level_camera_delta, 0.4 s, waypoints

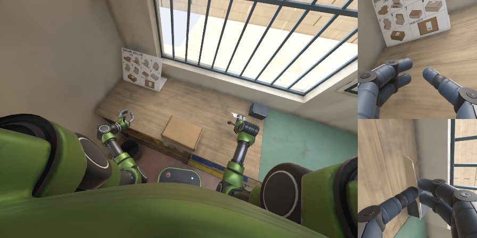R 429 751 405, 32 45 83, 19 -89 41, 0, tips 0 -7 144, 12 9 146, -12 8 146. L -375 765 457, 4 31 95, 85 48 -19, 14, tips 0 16 146, 12 -15 147, -12 -15 147. Base. Camera 925, 0 88 47, 100 0 0

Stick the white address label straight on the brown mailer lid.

R501500500500500500501t500501501i500499501m500499499 L501500500t500500500i500500500m500500500 B501504499
